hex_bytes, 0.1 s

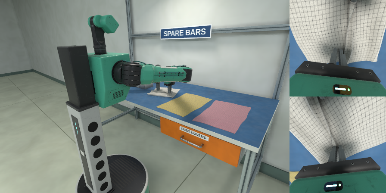R 211 510 1421, -1 100 0, 70 0 71, 8. L 110 511 1518, -1 100 0, -69 0 -73, 8. Base. Camera 1332, -2 36 93, 100 5 0

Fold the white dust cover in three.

80483F7F0800800800DFF8027C17F0800800800DF5800800800
